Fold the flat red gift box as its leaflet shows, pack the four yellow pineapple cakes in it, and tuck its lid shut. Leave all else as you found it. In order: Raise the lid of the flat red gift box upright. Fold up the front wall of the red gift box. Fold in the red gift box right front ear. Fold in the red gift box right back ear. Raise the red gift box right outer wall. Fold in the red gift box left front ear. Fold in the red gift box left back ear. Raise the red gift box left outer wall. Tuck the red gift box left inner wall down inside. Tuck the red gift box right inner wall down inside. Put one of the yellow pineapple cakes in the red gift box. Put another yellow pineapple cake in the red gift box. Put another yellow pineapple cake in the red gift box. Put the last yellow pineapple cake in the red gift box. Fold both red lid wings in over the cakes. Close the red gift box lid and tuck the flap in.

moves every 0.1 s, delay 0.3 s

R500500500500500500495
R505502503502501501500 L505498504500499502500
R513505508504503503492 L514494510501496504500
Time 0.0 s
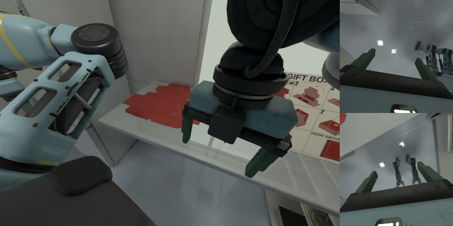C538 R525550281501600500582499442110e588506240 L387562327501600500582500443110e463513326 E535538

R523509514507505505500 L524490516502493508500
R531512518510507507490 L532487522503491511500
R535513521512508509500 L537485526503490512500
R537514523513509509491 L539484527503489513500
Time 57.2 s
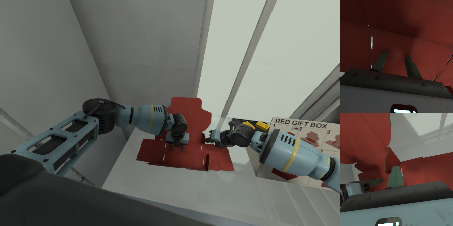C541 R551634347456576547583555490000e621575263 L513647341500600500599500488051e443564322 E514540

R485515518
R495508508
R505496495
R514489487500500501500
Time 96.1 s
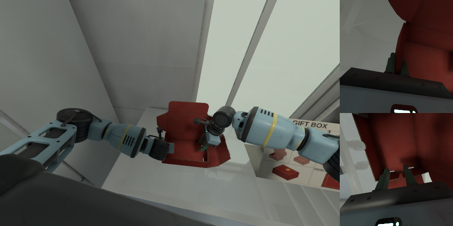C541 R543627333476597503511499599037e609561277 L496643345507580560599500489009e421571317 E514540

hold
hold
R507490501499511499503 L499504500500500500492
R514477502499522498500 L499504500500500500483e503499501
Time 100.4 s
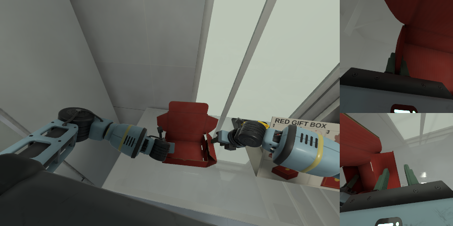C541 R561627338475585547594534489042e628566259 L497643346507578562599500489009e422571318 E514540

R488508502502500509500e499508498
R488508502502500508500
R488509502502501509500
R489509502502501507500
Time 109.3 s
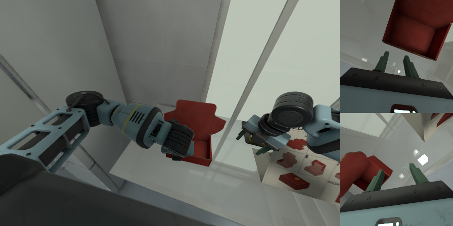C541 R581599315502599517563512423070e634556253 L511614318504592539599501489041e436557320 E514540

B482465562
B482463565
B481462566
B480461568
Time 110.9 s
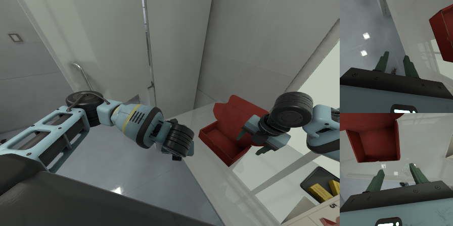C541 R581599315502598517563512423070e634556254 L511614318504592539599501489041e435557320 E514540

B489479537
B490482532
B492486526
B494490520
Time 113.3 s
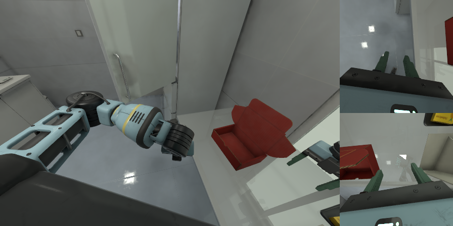C541 R628611287482598498537505407078e646554211 L511614318504592539599501489041e436557322 E514540

R542522468496510507503
R538526467497510504500
R534530467499510500500
R527530472500508496500
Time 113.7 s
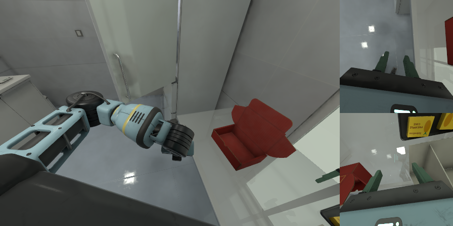C541 R647619273469595495521502402086e646552202 L511614318504592539599501489041e436557322 E514540

R518527479500506494500
R508517489
R502506497500501498500
R500500500
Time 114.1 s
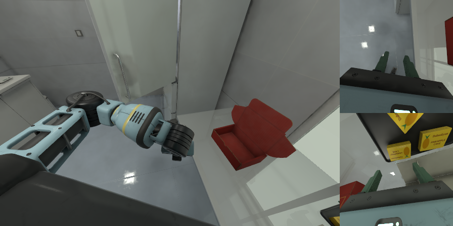C541 R660631260469595498508500400086e645551197 L511614318503592539599501489041e436557323 E514540

hold
hold
hold
hold
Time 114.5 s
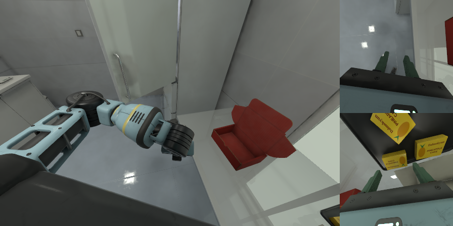C541 R662634258472596499506500400086e645551196 L511614318503592539599501489041e436557322 E514540

hold
R500500501
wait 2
R500499500
hold
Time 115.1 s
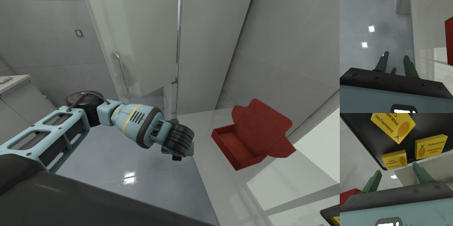C541 R662634258472596499506500400086e645551196 L511614318503592539599501489041e436557322 E514540

R500502500
R500512500
R500522500500500500497
R500524500
R500521500500501500497
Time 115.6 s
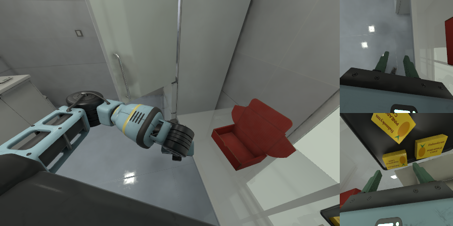C541 R662635258472596499506500400086e645552197 L511614318503592539599501489041e436557322 E514540

R500511500
R500504500
hold
R500500500500500500497
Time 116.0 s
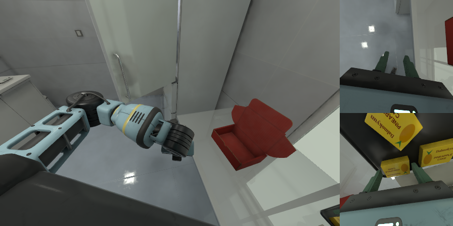C541 R662644258472596499505500400080e645555200 L511614318503592539599501489041e436557322 E514540

R500500500500500500496
R500500500500500500497
hold
R500500500500500500497
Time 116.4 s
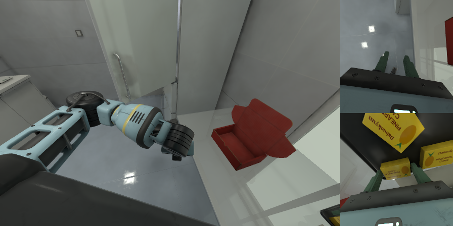C541 R662645258472596499505500400076e645555200 L511614318503592539599501489041e436557322 E514540

hold
R500500500500500500497
hold
hold
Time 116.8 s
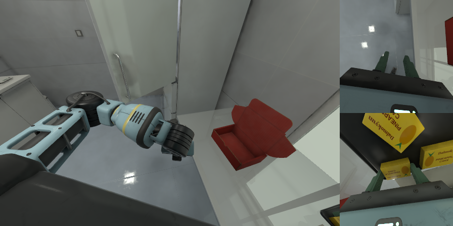C541 R662645258472596499505500400071e645555200 L511614318503592539599501489041e436557322 E514540

R500500500500500500497
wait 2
R499484503500499501500
R496467507500497501500
R487461517500494502500
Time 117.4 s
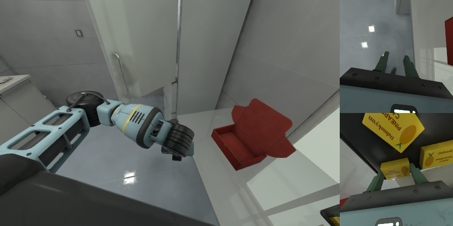C541 R662645258472596499505500400068e645555200 L511614318503592539599501489041e436557322 E514540

R477462526499491503500
R470463530499489502500
R467465529500490500500
R464467527501491498500
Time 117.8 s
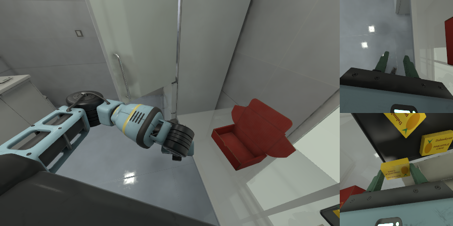C541 R656629266469595496514500401068e646553200 L511614318503592539599501489041e436557323 E514540

R462468526501492498500
R461470527501493497500
R460473529501493497500
R459476530502494497500
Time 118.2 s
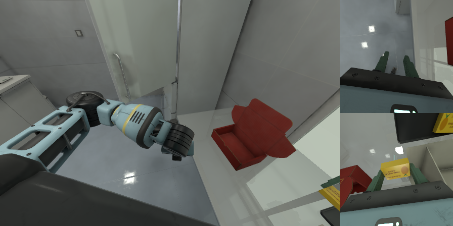C541 R641614278472596492528500404068e646554206 L511614318503592539599501489041e436557323 E514540

R460478532502495496500e497503534
R460481534502497496500e494502540
R460485536501498497500e491504544
R462490539501498498500
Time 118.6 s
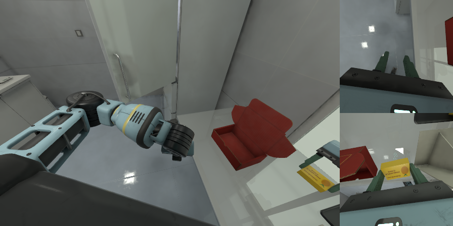C541 R623603291478597492536501407068e645556219 L511614318503592539599501489041e436557322 E514540

R464495542501499497500
R465498544
R467504545501501499500
R471510547501503499500
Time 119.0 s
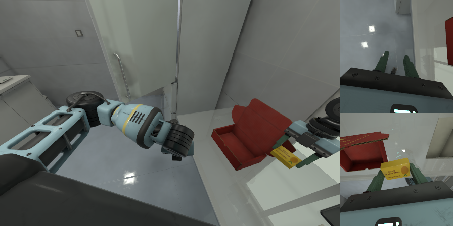C541 R606598308483598493539500408068e639558240 L511614318503592539599501489041e436557322 E514540

R474514548500503500500
R478519549500504501500
R483524547500504501500
R486531543500504501500
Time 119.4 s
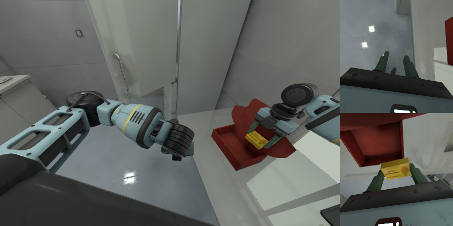C541 R593602329484599494536500407068e627561261 L511614318503592539599501489041e436557322 E514540

R489536538500504502500
R494537528500503502500e468507521
R498532518500502501500e477506513
R501518508
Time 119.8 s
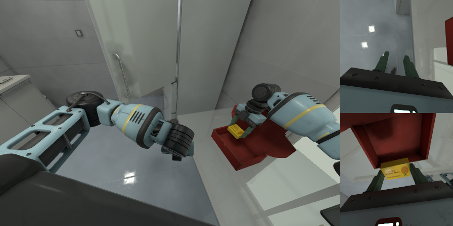C541 R586615348481598494530500405068e610564276 L511614318503592539599501489041e436557322 E514540

hold
hold
R501500500
hold
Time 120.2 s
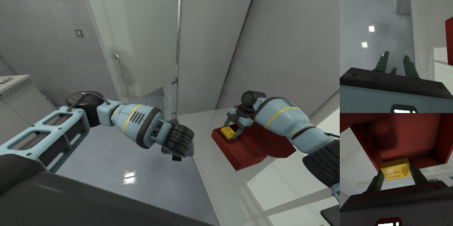C541 R585623352480598494529500404068e604566279 L511614318503592539599501489041e436557322 E514540

hold
hold
hold
hold
R502513501
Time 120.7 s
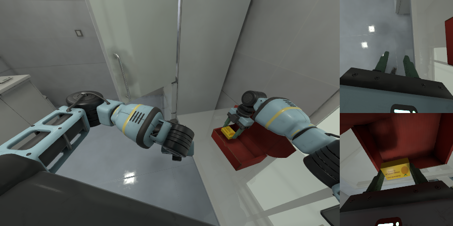C541 R586623352480598494528500404068e604566279 L511614318503592539599501489041e436557322 E514540

R503526502
R503532502
R502530502
R501527501
R500521501
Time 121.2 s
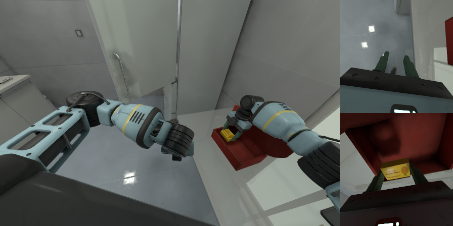C541 R587632353480598494529500404068e600570280 L511614318503592539599501489041e436557322 E514540

R500516500500501500500
R500514499500501500511
R500508500
hold
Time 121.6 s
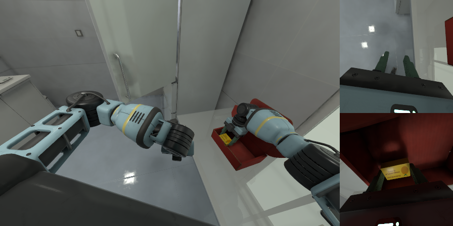C541 R587642353480598494528500404068e596573281 L511614318503592539599501489041e436557322 E514540

hold
hold
hold
R500483500
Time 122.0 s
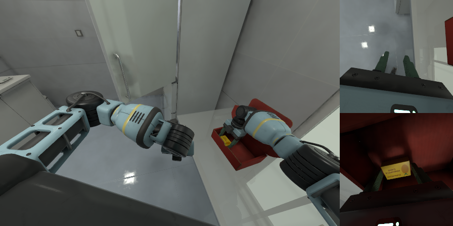C541 R587644353480598494528500404079e594574281 L511614318503592539599501489041e436557322 E514540

R500465499
R500452496501499500500e526480493
R498448491500499499500e528479490
R498452482501498497500e532484485
R497462473501498496500e533490480
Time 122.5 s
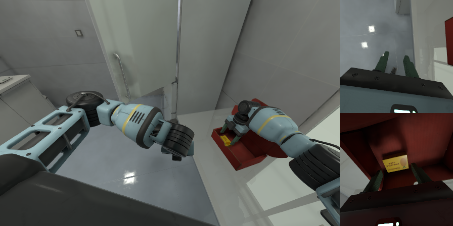C541 R587632353480598495528500404079e602570279 L511614318503592539599501489041e436557322 E514540

R499465467502498494500e533489477
R503468460502498493500
R508473454502499492500
R513476450503501491500
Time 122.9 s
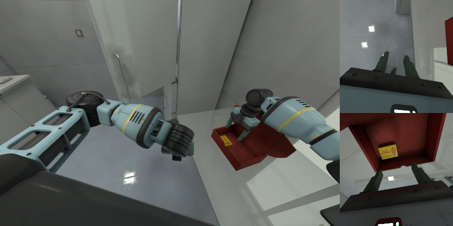C541 R586613342487599497531501405079e616563271 L511614318504592539599501489041e436557322 E514540

R519482449502503491503
R528488451502505492500
R535495455501507492500
R541500458501510492500e524491455
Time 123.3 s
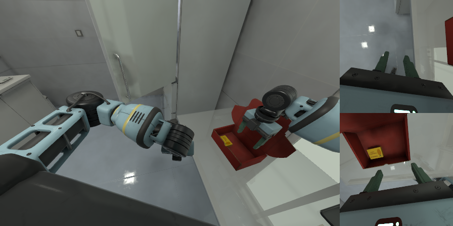C541 R591602321501600501530501405082e631560256 L511614318504592539599501489041e436557322 E514540

R545505463500511493500
R548508467500513495500
R549510471500514495500
R550513474499515495500
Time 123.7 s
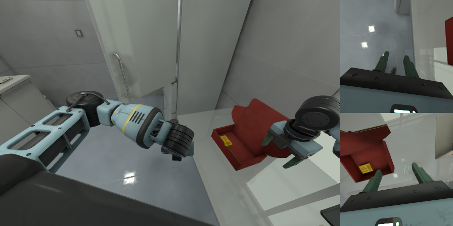C541 R608602302513599503517501401082e641556236 L511614318503592539599501489041e436557322 E514540

R550516475499515496503
R551517477499516497500
R551517477499517497500
R550518478499517497500
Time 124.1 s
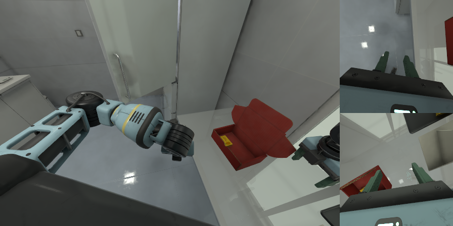C541 R630607290519598498494500400085e645555218 L511614318504592539599501489041e436557322 E514540

R550519478499517498500
R549519477500518498500
R549520475500519498500
R547520474499519498500
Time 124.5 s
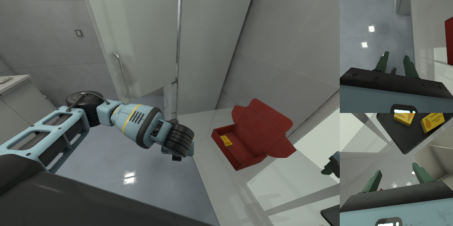C541 R653615280521597491468499405085e646554208 L511614318504592539599501489041e436557322 E514540

R546521471499519498500
R543521469500519498500
R537521469500517498500
R527521472499514499500
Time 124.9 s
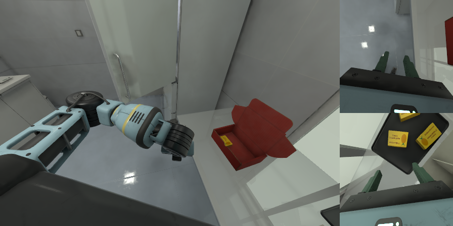C541 R674624268520597484442499418085e646554204 L511614318503592539599501489041e436557322 E514540

R516517479499509499500
R507508491
hold
hold
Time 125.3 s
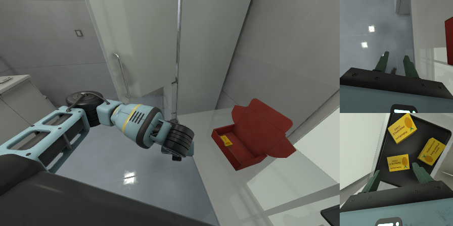C541 R686633256518596479426499433085e645554202 L511614318503592539599501489041e436557322 E514540

R499500500
hold
hold
hold
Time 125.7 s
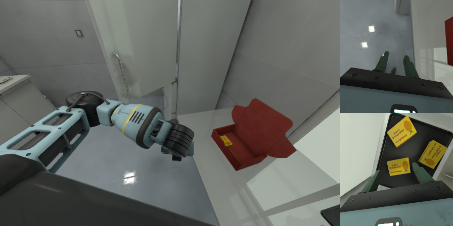C541 R687633256519596479426500433085e646554202 L511614318503592539599501489041e436557322 E514540

R498512498500503500500
R496523497500504500497
R497526498
R499521499500501500497e500503508
R500512500e500501506
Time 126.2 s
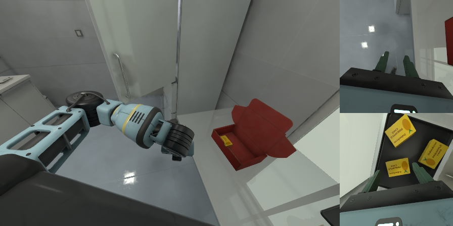C541 R686638255518596479424500435082e646556203 L511614318503592539599501489041e436557322 E514540

R500502501501500500500
hold
R500499500500500500497
R500500500500500500496
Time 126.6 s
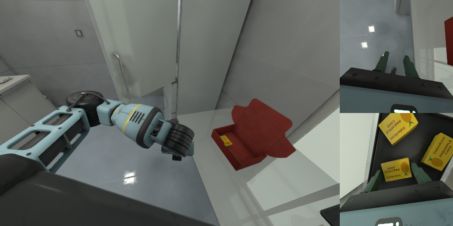C541 R685644255518596479423500436079e646557205 L511614318503592539599501489041e436557322 E514540

R500500501500500500497
R500500500
R500500500500500500497
hold
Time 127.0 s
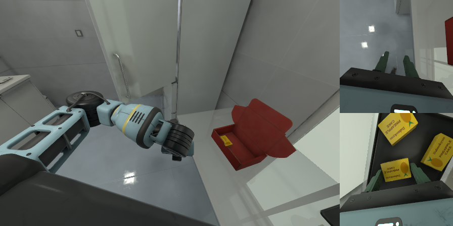C541 R686644255518596479423500436073e646557205 L511614318503592539599501489041e436557322 E514540

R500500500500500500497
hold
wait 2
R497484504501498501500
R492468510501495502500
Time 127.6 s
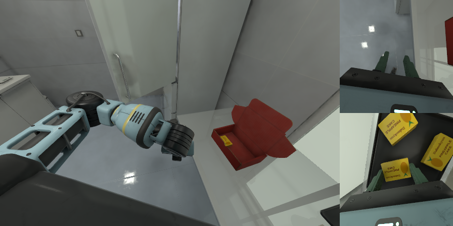C541 R686644255518596479423500436068e646557205 L511614318503592539599501489041e436557322 E514540

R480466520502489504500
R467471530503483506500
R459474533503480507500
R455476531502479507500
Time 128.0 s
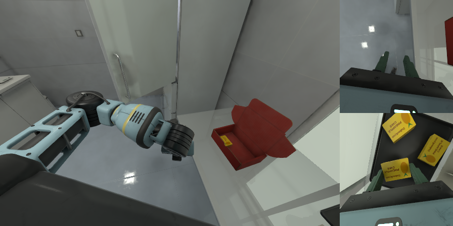C541 R681634260516597482429499429070e646554203 L511614318503592539599501489041e436557323 E514540

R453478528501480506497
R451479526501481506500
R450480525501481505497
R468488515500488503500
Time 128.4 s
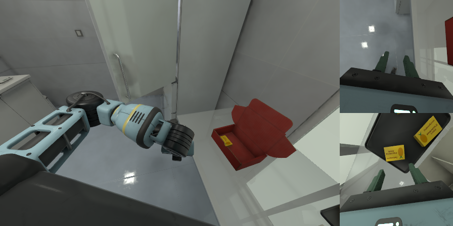C541 R662623273511599490455496411064e646553204 L511614318503592539599501489041e436557322 E514540

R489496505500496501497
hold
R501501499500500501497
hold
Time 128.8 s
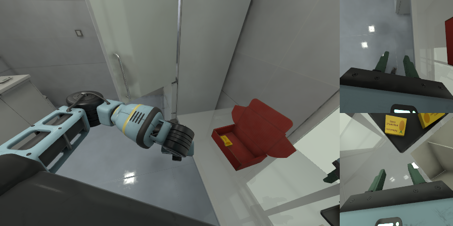C541 R648617280508599492472495404058e646554208 L511614318503592539599501489041e436557322 E514540

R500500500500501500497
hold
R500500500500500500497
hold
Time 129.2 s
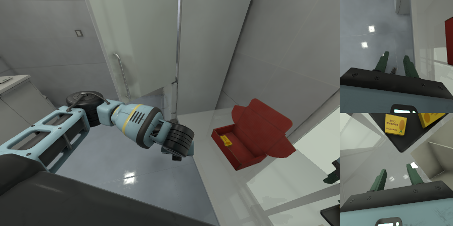C541 R648618280507599492472495404052e646554208 L511614318503592539599501489041e436557322 E514540

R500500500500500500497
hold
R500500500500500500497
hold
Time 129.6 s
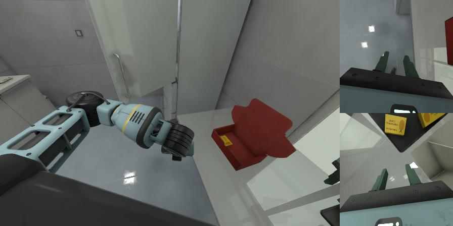C541 R648618280508599492472495404046e646554208 L511614318503592539599501489041e436557322 E514540

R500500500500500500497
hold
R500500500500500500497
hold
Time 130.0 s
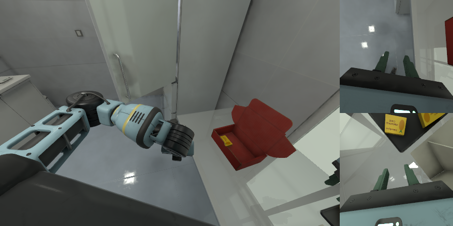C541 R648618280508599492472495404040e646554208 L511614318503592539599501489041e436557322 E514540

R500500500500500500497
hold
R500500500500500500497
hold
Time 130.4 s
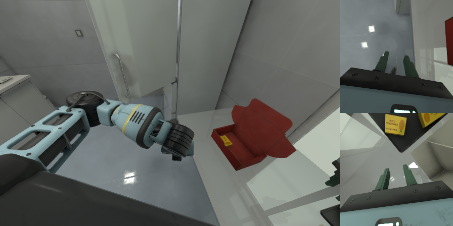C541 R648618280508599492472495404034e646554208 L511614318503592539599501489041e436557322 E514540

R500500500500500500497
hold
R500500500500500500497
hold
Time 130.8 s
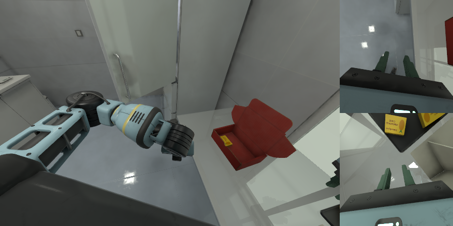C541 R648618280508599492472495404028e646554208 L511614318503592539599501489041e436557322 E514540

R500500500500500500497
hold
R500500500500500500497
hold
